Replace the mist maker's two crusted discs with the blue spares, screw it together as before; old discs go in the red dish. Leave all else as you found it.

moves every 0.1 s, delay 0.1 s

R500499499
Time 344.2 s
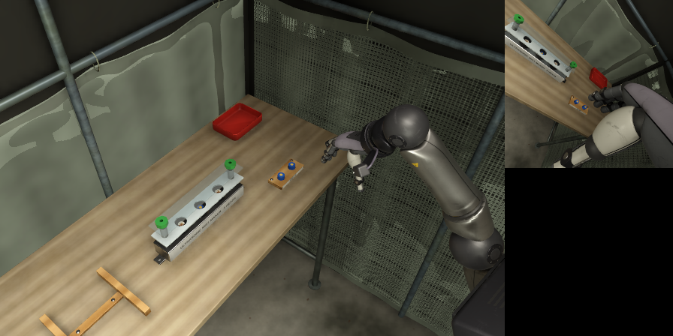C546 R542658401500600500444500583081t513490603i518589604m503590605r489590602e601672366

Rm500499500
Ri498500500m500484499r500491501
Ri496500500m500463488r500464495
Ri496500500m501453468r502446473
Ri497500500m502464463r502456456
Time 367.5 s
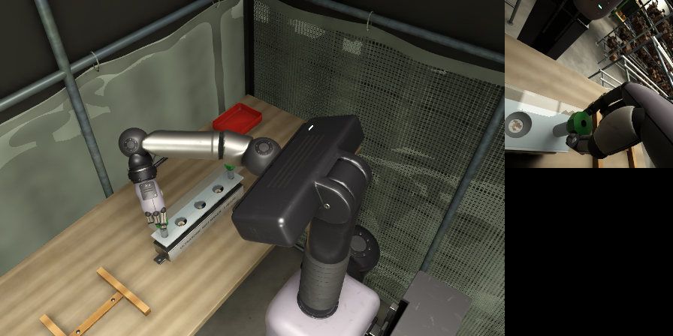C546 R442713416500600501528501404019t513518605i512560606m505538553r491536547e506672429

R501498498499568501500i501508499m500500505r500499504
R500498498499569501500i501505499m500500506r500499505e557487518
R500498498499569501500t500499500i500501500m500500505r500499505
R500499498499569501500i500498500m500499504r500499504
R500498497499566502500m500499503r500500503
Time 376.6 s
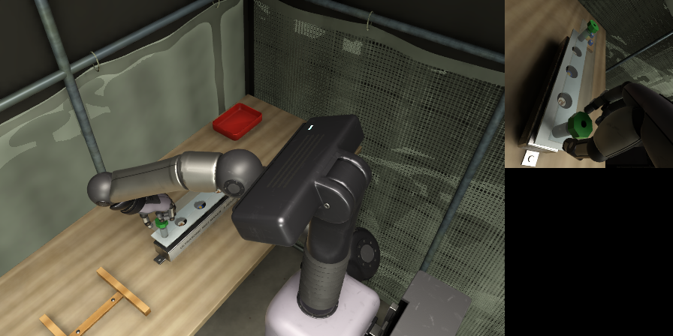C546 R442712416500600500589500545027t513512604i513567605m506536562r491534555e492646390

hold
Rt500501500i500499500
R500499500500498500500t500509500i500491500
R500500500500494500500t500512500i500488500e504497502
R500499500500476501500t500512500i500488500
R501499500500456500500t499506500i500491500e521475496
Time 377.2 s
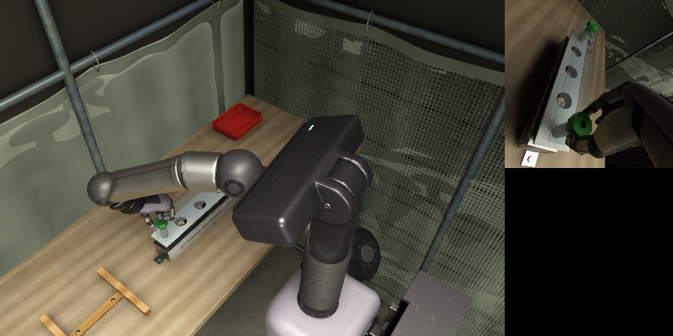C546 R443712416500600500588500547016t513519605i513559606m506536562r491534555e492646390

R501499499500441500500t500505498i501494498m500500499
R501500499500434500500t500512496i502488496m500500498r500500497e537467501
R500500499500432500500t501518494i503484494m500500497
R500499499501431500500i502485495e544473515
R501499498501431500500t500519495i502484495m500500497r500500498
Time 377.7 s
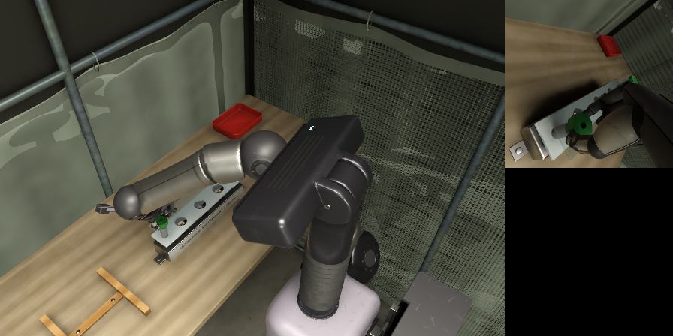C546 R442712416500600500524500597015t513519604i513557605m506536560r491534553e503635389

R501499498500431500500t500518495m500500497r500500498
R501499498500431499500r500500498e546492540
R501499499500431500500t500518495m500500497r500500498
R501499499500432500500
R501499499500432500500i503483495m500500497r500501498e543531569
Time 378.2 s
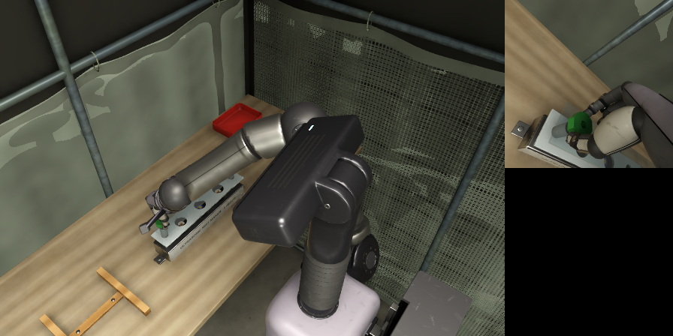C546 R442712416500600500432500573014t514520604i512557605m506536556r491534550e522629402

R501499499500435500500e538548575
R501499500500437501500
R501499501500440501500t501516496m500501499r500501498
R501499501500440501500
R501499501500439500500
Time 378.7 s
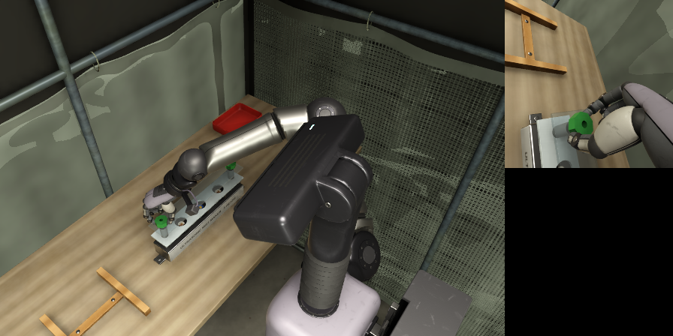C546 R443712415500600500400500492014t512521604i512558605m506537553r491535548e536647429

R501499501500436500500
R500499500500433500500e470544512
R500499500500431501500
R500499500499430501500
R500499500499430500500
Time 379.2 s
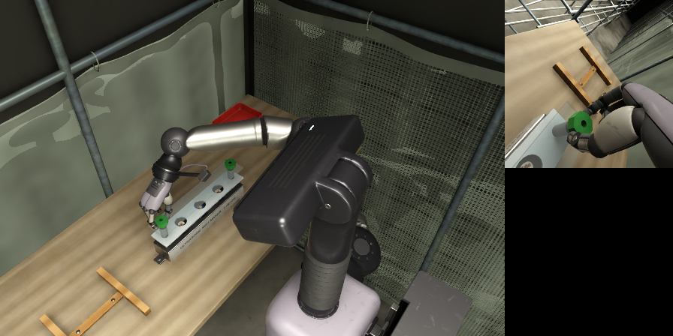C546 R443712416500600501445501416014t513521604i513559605m506537553r491536547e528667438

R500499499500430500500
R500499499501430500500
R500499499501440500500
R500499499501461499500
hold
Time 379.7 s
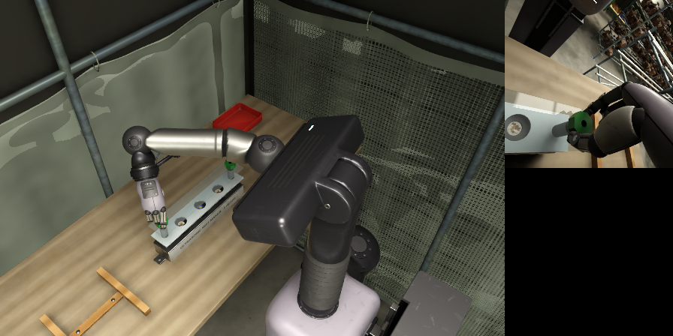C546 R443712416499600500535500406014t513521604i513559605m506537553r491536547e506672429

R501499499
hold
hold
R500499499500501500500t500513497i502485496
R500499499500505500500t500505499i501494499
R500499499500523500500t500499500i500501500e518502514
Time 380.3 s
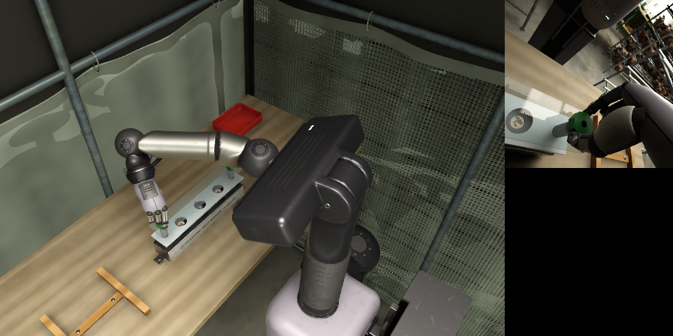C546 R443712416500600500544500410014t513521604i513558605m506537553r491536547e502672426

R500499499501544500500t500498500i500502500
R501499499500559500500t501497500i500503500
R501498499500566501500t501496500i500504500
R501499499499568501500t500493500i500507500m500499504r500499503
R500499498499569501500i500506500m500499506r500499504e557484516
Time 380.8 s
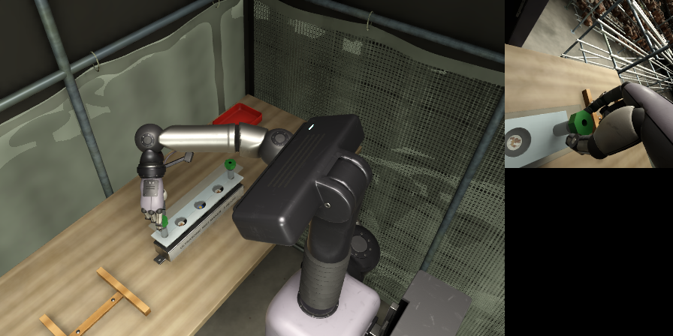C546 R443712416500600502488502401020t513518604i513563606m506537553r491536547e516670434

R500499498499569501500i500503500m500500507r500499504
R500498497499568502500m499500505r500499505
R500498497499567502500i500499500m499500504r500499505
R500498496499565502500
R500498497499562502500
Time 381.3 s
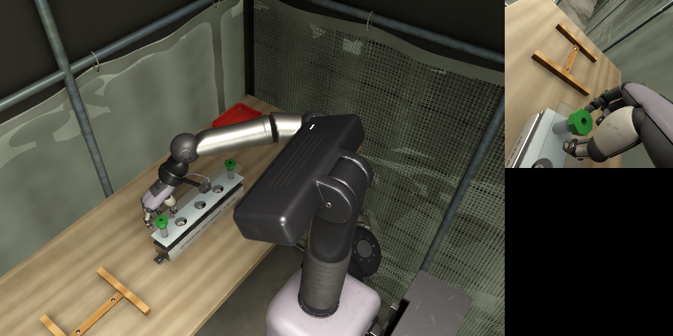C546 R443712416501600502411502454027t512512604i513568606m505536561r491534553e535659436

R500498498499561502500
R500498500499562502500e478436429
R500498501499565501500
R500498501500568502500
R499498501500569502500e459478431
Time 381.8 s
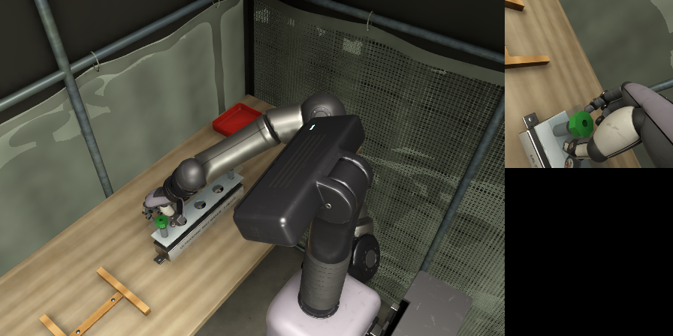C546 R443712415501600500408501539027t512512604i513567606m505536562r491534555e530633414

R499499501501570502500
R499499500501570501500e456504455
R500500499500569501500
R500500497500568500500
R500500497500568500500e456526485
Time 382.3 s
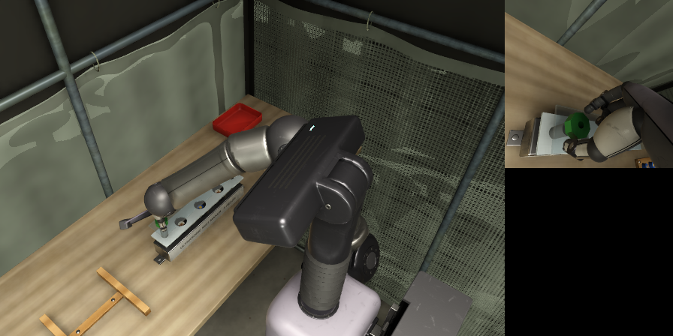C546 R443712416500600500482500598027t512512604i513567606m505536562r491534555e513629390

R500500497500568500500e458531497
R500500498500568500500e462536512
R501500499500568500500
R501500499500557499500
R501499499500536499500
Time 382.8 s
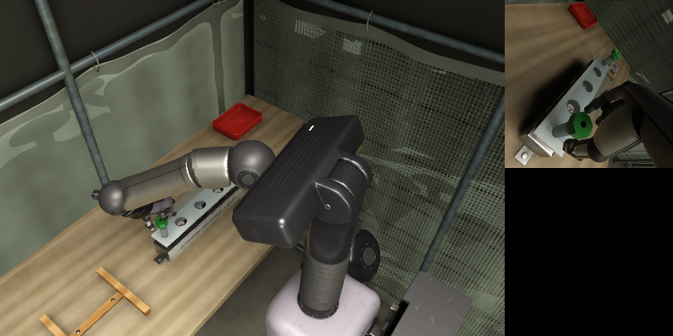C546 R442712416499600500571501570027t512512604i513567606m505536562r491534555e496641389

hold
hold
hold
hold
R500500500500499500500t500504500i500495500
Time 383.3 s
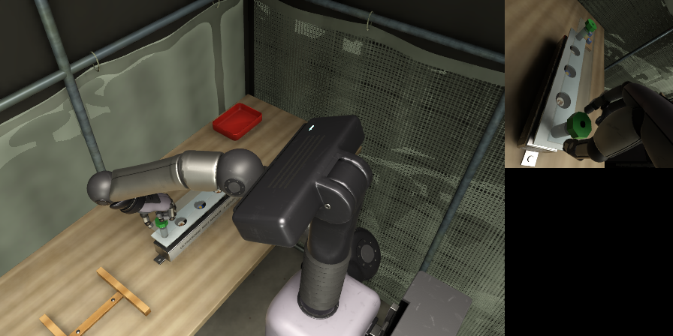C546 R443712416500600500590500544027t512512604i513567606m505536562r491534555e492647391

R500500500500494500500t500512500i500488500e503497503
R501500499500476500500t500512500i500488500
R501499499500456500500t500511500i500487500
R501499499500441500500t500502499i500495499e531468497
R501499499500434500500t501509497i502489496m500500498r500500499
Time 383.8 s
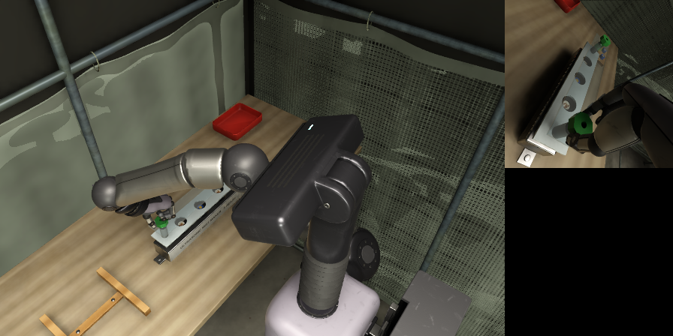C546 R442712416500600500573500569016t513519605i512558607m505536562r491534555e495643390

R501499499500432500500t500516495i503484494m500500497r500500497e541469509
R500499499501431500500t500519495i503483494
R500498498501431500500t500519495m500500497e546478524
R501498498500431500500r500500498
R501498498500431500500m500500497r500500498
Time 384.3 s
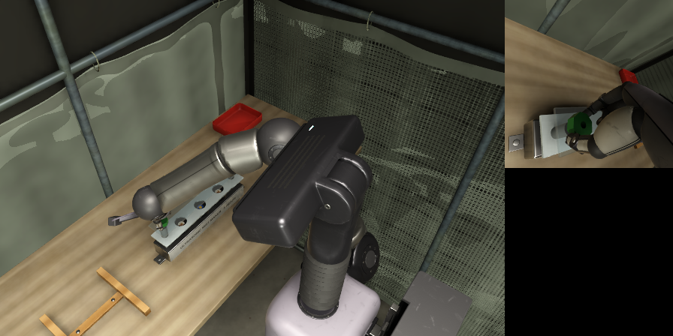C546 R442712416500600501485499599015t513519604i513557605m505536559r491534552e511631393

R501499498500431500500i502483495r500500498e547504549
R501498498500432500500
R501499499500432500500t500517495m501500498r500501498e543532568
R501499499500435501500e538547571
R501499500500437501500
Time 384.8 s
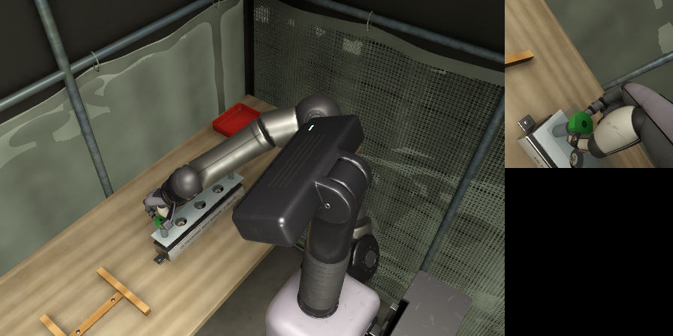C546 R442712415501600500409501542014t513521604i512559606m505536555r491534549e529633413

R501498501500440501500t501515496m500501498r500501498
R501498501500440500500
R501498501500439500500
R501499501500436500500
R501499500500433501500
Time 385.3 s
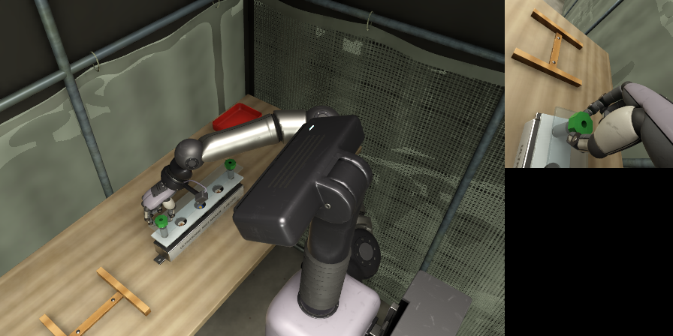C546 R443712416501600501409501459015t513521604i512558606m506537553r491535547e536657435

R500499500499431501500e458534502
R500498500499430500500
R500498500499430500500
R500499499500430500500
R500499499500430500500t499515496i504480494r500501500
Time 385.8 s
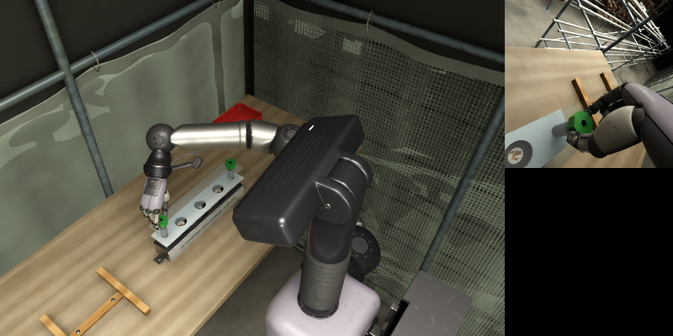C546 R443712416500600500482500402015t513521604i512559606m506537553r491535547e520670436

R501498499501440500500
R501498499501461499500
R501498499501481499500
hold
hold
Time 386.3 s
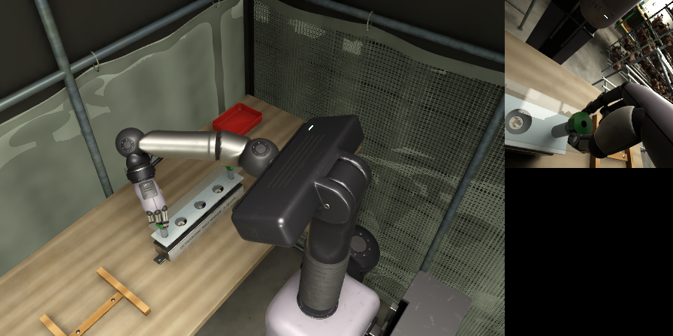C546 R443712416500600500543500410015t511521604i514558606m506537553r491536547e503672427

hold
R500499499501501500500t502513497i501485496e500503501
R500499499500506500500t501505499i500494499
R500499500500524500500t500499500i500501500
R500499500500544501500t500498500i500502500
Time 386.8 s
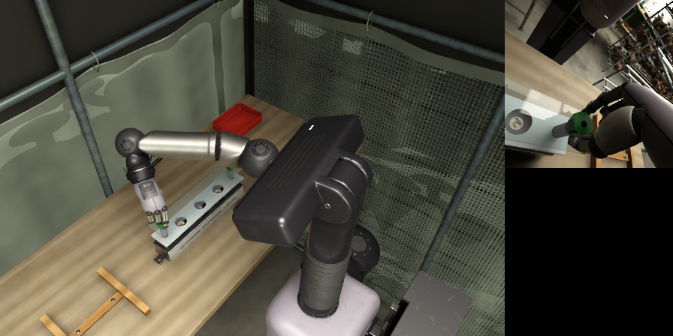C546 R443712416500600500541500409015t511520604i514559606m506537553r491536547e502673427

R501499499500559501500t500497500i500503500
R501499499500566501500t500495500i500503500e557492529
R501499498499568500500t501493500i500507499m500499504r500499503
R500498498499569501500i499506499m500500505r500498505
R500498498499569501500i498504499m500500505r500498506
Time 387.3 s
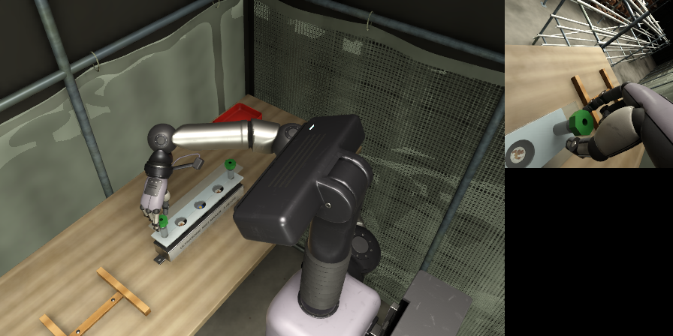C546 R443712416500600502460502409024t511514604i514565606m506537555r491536549e520670436

R500498497499568502500t501499500i498500500m500500505r500499505
R500498497498566502500i499499500m500500504e531459488
R500498497498564502500r500500502
R500499497499563502500m499500502
R500499497499562501500
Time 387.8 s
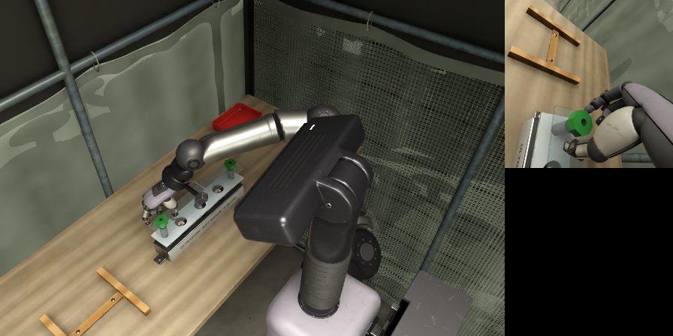C546 R443712416501600501402501479027t512512604i513567605m506537561r491534555e536655435

R500498499499562501500m500500501
R500498501499565501500
R500498502500568502500e463461425
R499498501501570502500
R499498500501570502500
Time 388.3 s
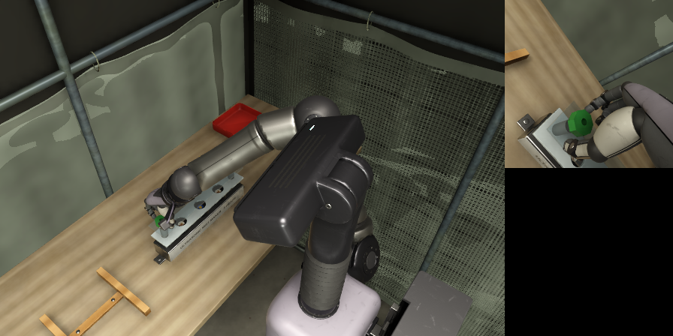C546 R443712416501600500423501564027t512512604i513567605m505537563r491534555e528631408

R499499500501569501500e455502453
R500500499500569501500
R500500498500568500500e455519474
R500500498500568500500
R500500497500568500500e458531494
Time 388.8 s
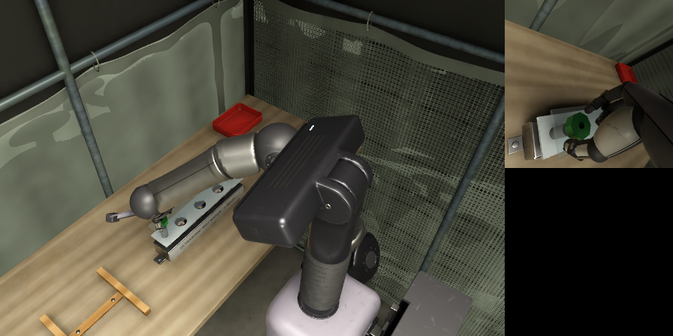C546 R443711416499600500511500599027t512512604i513567605m505537563r491534555e509631389

R500500497500568500500
R501500498500568500500e464538509
R501500499500556500500
R501499499500536499500
hold
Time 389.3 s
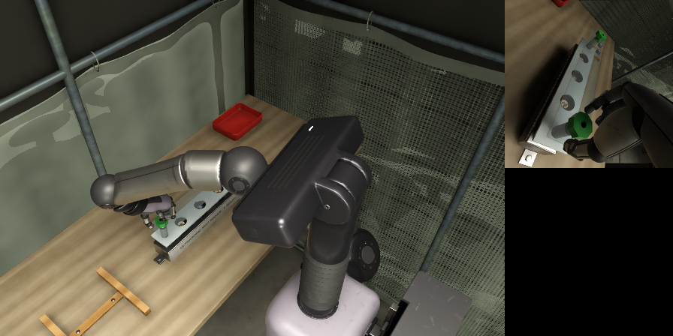C546 R442712416499600500585500552027t512512604i513567605m505537563r491534555e494644389

hold
hold
hold
R500500500500499500500t500504500i500496500
R500500500500494501500t500512500i500488500
R500500499500476501500i500488500
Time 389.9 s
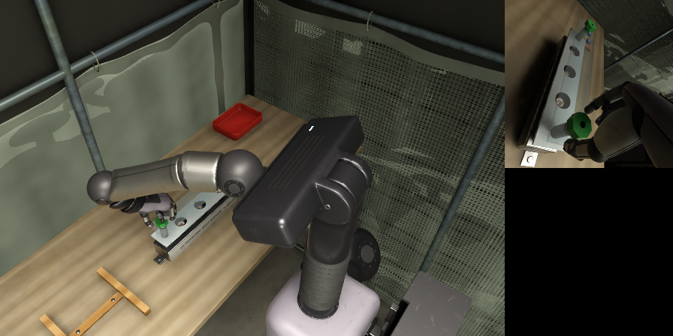C546 R443712416500600500590500544026t512513604i513566605m505537563r491534555e492647390

R500499499500455500500t501511500i501488500
R501498499501440500500t501502499i501497499e530467495
R501499499501433500500t501508497i502491497m500500498r500500498
R501499499500431500500t500515495i502485495m500500497
R500499499500430499500t500517495i502485495r500500498e544472515
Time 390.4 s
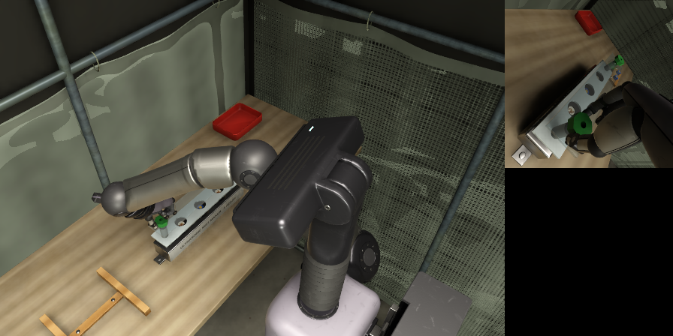C546 R443712416499600500550500586016t513519605i513558605m506537562r491534555e500637388

R500498499500430499500t500518495i502485495m500500497r500500498
R501498499500430500500m500500497r500500498e547484533
R501498499500431500500i502485496r500500498
R501498498500431500500m500500497r500500498e547503552
R501498499500432500500
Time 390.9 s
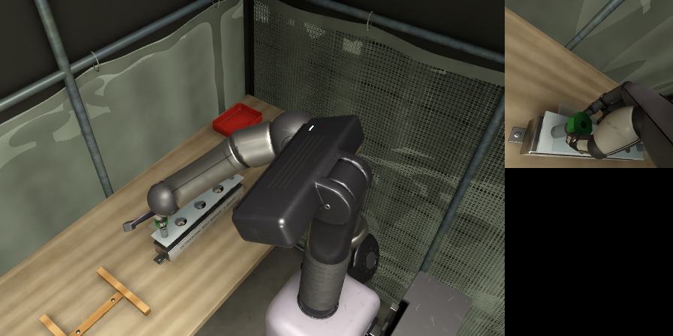C546 R442712416500600500455500589015t514520604i513557605m506537557r491534551e518629397

R501499499500433501500t499516496i503483495m500500497r500500498e543532571
R501499500500435501500e538549576
R501498500500437501500m500500498r500501498
R501498501500439501500
R501498501500440501500
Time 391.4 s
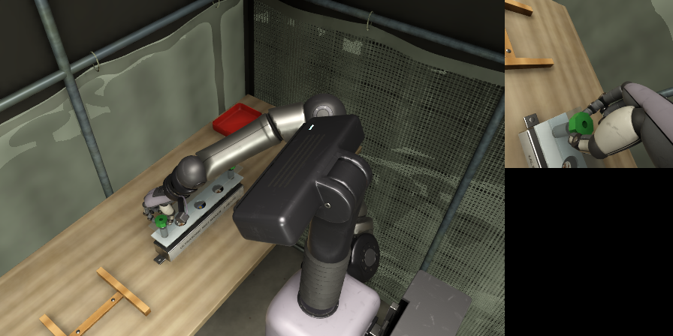C546 R442712415501600500401501515014t511521604i513558605m506537554r491534549e535641424

R501499501500439500500t502515496m500501499r500501499
R500499501500435500500
R500499500500432500500e468543511
R500499500499430501500
R501499500499429500500
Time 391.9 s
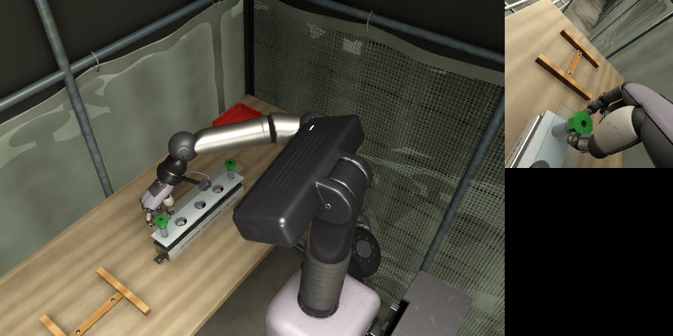C546 R443712416501600501425501433015t513521604i513558605m506538553r491536547e531664438

R500499499499429500500
R500499499500438500500
R500498499500458500500
R500497499
hold
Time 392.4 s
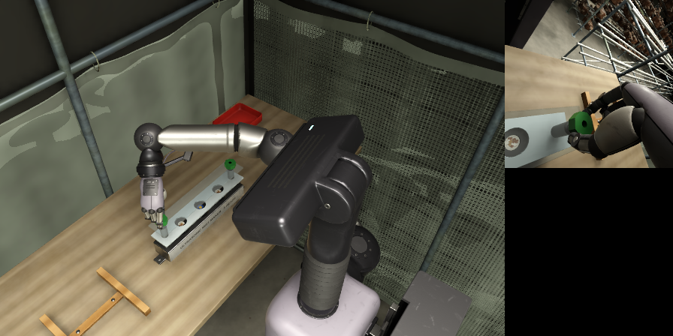C546 R443711416499600500505500400015t512521604i513558605m506538553r491536547e511671432

hold
hold
hold
Rt503515496
hold
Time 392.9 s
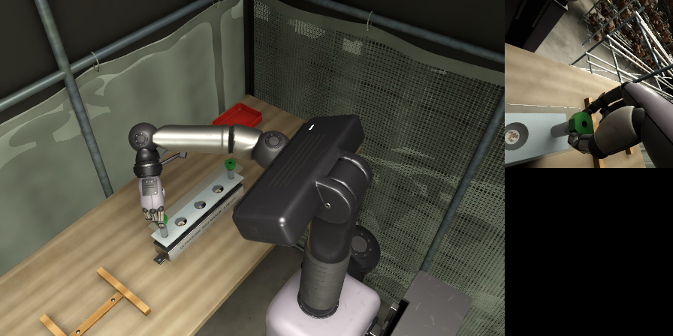C546 R443711416500600500512500401015t512521604i513558605m506538553r491536547e510671431

hold
R502491498500501500500
R506484496500503500500
R517486491500511500500e527494513
R531497484500520500500
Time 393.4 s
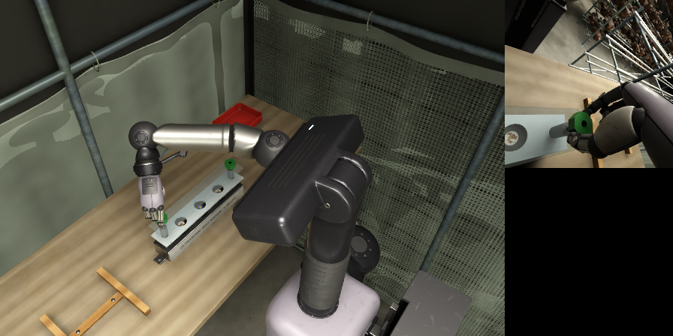C546 R443709416500600500511500401015t513521604i513558605m506538553r491536547e510670431

R544513478500531500500
R552527476500538500500
R549539481499540500500
R541548488499540500500
R526555497499539501500e554520508
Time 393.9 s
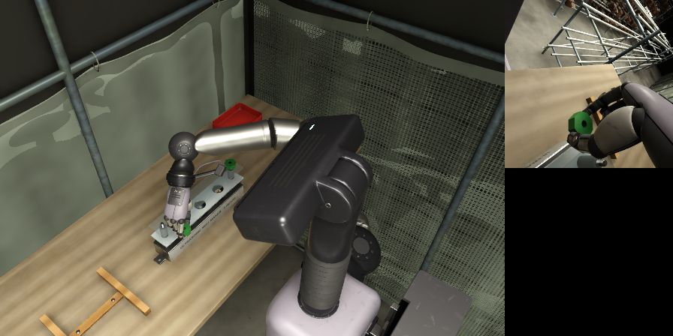C546 R459715409500600502470501405015t513521604i513558605m506538553r491536547e536669440

R515557502499536501500
R507550503499527500500
R503539502499517500500
R500527500
R499518499500504500500
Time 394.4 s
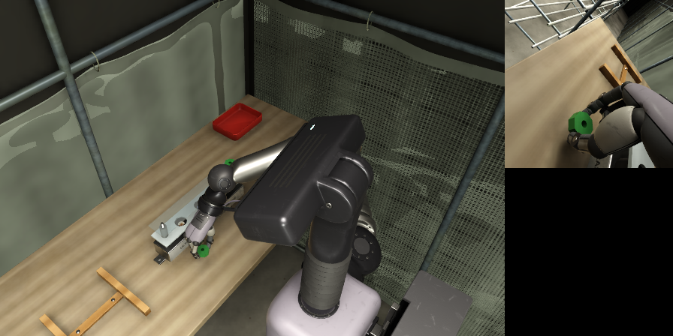C546 R466736409500600500431500427015t513521604i513558605m506538553r491536547e551676442

R500510499
R500505499
hold
hold
hold
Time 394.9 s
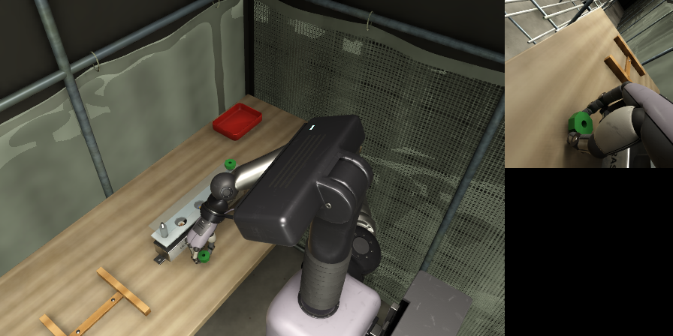C546 R466741409500600500429500430015t513521604i513558605m506538553r491536547e550677443

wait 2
Rt501508498i500491498
Rt500501500i500499500
Rt500499500i500502500
Rt500498500i501503500
Rt500497500i500503500
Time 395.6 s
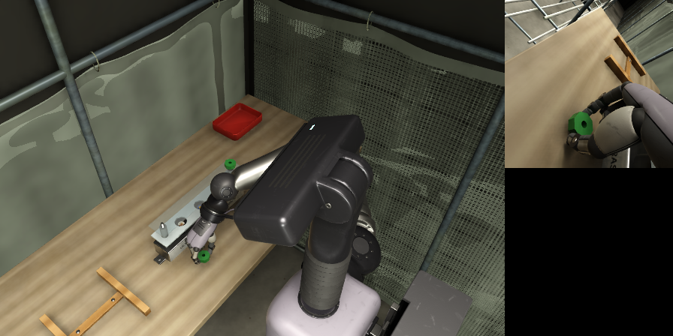C546 R466741409500600500429500430017t512519604i513559606m506538553r491536547e550677443

Rt500493500i500506500m500499502r500499502
Rm500499506r500499504
Rm500499507r500498505
Rm500499506r500499505
Rm500500504r500499504
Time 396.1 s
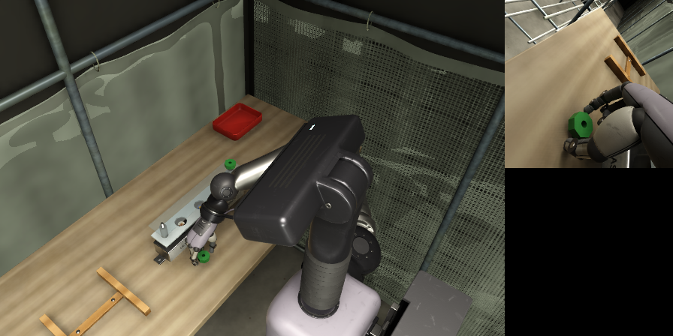C546 R466741409500600500429500430026t512513604i513566606m506537558r491535551e550677443

R500493499
R500481499500501500500m500500502
R503469503500513500500r500500501
R508460509500533500500
R515459516500552500500e545489490
